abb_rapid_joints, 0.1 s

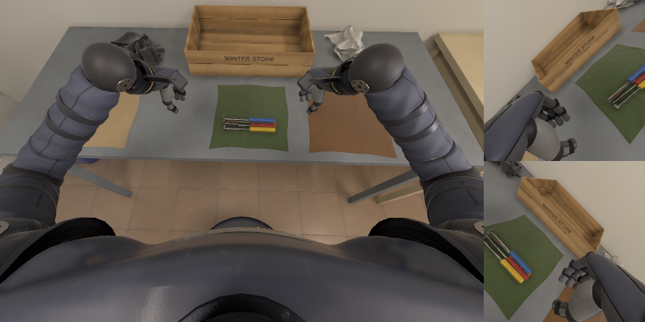R joints 36 42 -32 131 39 -97 42, 470 -182 183, 0 0 -100, 98 17 0, 29, tips 14 25 125, 21 69 126, 4 69 126, -13 70 122, -27 71 110. L joints 37 42 -33 131 39 -97 42, 472 179 184, 0 0 -100, -98 18 0, 30, tips 15 -25 125, 21 -69 126, 4 -69 125, -12 -70 121, -28 -72 109. Torso joints 709. Base. Head 0 66. Camera 110 0 597, 41 0 -91, 0 -100 0
T_ROB_R: MoveAbsJ [35.7,42.2,-32.4,131.1,38.7,-97.4,41.7], vmax, fine, tool0;
T_ROB_R: g_MoveTo 29.2;
T_ROB_R: Set_thumb [14.4,24.6,124.6];
T_ROB_R: Set_index [21.3,68.9,125.7];
T_ROB_R: Set_middle [3.6,68.8,125.5];
T_ROB_R: Set_ring [-12.9,69.9,121.9];
T_ROB_R: Set_little [-27.1,71.2,109.5];
T_ROB_L: MoveAbsJ [36.5,42.4,-33.2,130.9,39.1,-97.0,42.3], vmax, fine, tool0;
T_ROB_L: g_MoveTo 29.6;
T_ROB_L: Set_thumb [14.7,-24.8,124.6];
T_ROB_L: Set_index [20.9,-69.3,125.6];
T_ROB_L: Set_middle [4.1,-69.4,125.0];
T_ROB_L: Set_ring [-12.0,-70.1,121.5];
T_ROB_L: Set_little [-27.7,-72.1,109.2];
Set_torso [709.3];
Set_base [0.0,0.0,0.0];
Set_head [0.1,65.9];

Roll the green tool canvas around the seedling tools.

T_ROB_R: MoveAbsJ [36.0,42.0,-32.5,131.2,38.7,-97.7,41.8], vmax, fine, tool0;
T_ROB_R: Set_thumb [14.5,24.4,124.7];
T_ROB_R: Set_little [-27.0,70.6,109.6];
T_ROB_L: MoveAbsJ [36.2,42.6,-33.1,131.0,39.1,-96.7,42.3], vmax, fine, tool0;
T_ROB_L: g_MoveTo 29.8;
T_ROB_L: Set_thumb [14.8,-24.5,124.6];
T_ROB_L: Set_index [20.8,-69.2,125.7];
T_ROB_L: Set_ring [-12.1,-70.7,121.5];
T_ROB_L: Set_little [-27.6,-72.5,109.2];
Set_base [0.4,0.0,-1.8];
